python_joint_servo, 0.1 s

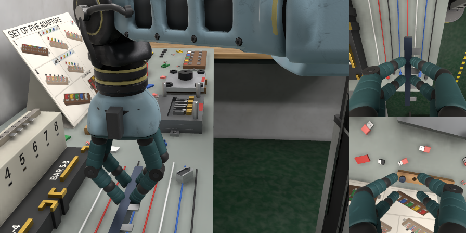R joints 85 55 -87 98 84 -85 -58, 513 -254 134, 9 1 -100, -20 98 0, 31, tips 19 -24 131, 19 24 131, -19 24 131, -19 -24 131. L joints 79 91 -84 128 87 -87 37, 355 348 136, 0 0 -100, -100 1 0, 5, tips 19 11 130, 19 -10 130, -19 -10 130, -19 11 130. Torso joints 739. Base. Camera 255 720 392, 10 -92 -39, -100 -10 -2
right.servo_j([1.478, 0.962, -1.521, 1.716, 1.461, -1.475, -1.017])
right.gripper.move(0.031)
right.move_thumb(0.019, -0.024, 0.131)
right.move_index(0.019, 0.024, 0.131)
right.move_middle(-0.019, 0.024, 0.131)
right.move_ring(-0.019, -0.024, 0.131)
left.servo_j([1.387, 1.587, -1.458, 2.243, 1.526, -1.510, 0.651])
left.gripper.move(0.005)
left.move_thumb(0.019, 0.011, 0.130)
left.move_index(0.019, -0.010, 0.130)
left.move_middle(-0.019, -0.010, 0.130)
left.move_ring(-0.019, 0.011, 0.130)
torso.move(0.739)
base.move(0.000, 0.000, 0.000)

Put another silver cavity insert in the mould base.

right.servo_j([1.468, 0.882, -1.519, 1.852, 1.445, -1.503, -0.907])
left.servo_j([1.389, 1.587, -1.456, 2.244, 1.526, -1.514, 0.653])
left.gripper.move(0.000)
left.move_thumb(0.019, -0.012, 0.118)
left.move_index(0.018, 0.027, 0.103)
left.move_middle(-0.018, 0.028, 0.100)
left.move_ring(-0.018, -0.027, 0.100)
